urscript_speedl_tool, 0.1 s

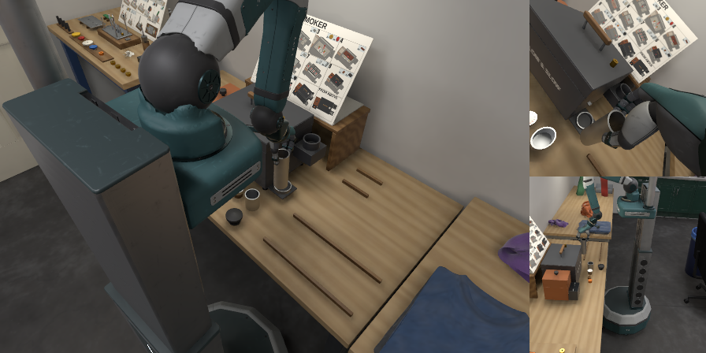R 55 683 779, 0 100 0, 52 0 86, 38, tips 15 18 124, 21 72 125, 4 72 125. Base. Camera 1658, 1 70 71, 100 -1 0

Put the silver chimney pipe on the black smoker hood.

speedl(in_tool([-0.009, 0.153, -0.137, 0.01, 0.00, 0.05]), a=5)
rq_move(191)
set_thumb([0.000, 0.000, 0.000])
set_index([0.000, 0.000, 0.000])
set_middle([0.000, 0.000, 0.000])
set_base([0.000, 0.000, 0.00])
